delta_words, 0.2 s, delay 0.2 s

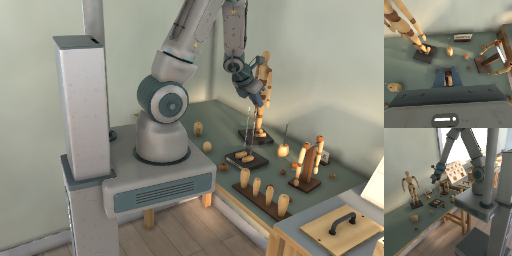R 266 439 1219, 51 78 35, 57 -1 -82, 16. Base. Camera 703, 2 41 91, 100 -4 0

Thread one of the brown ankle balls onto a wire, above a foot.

R down 11 tipright 1 close 8 B500500500
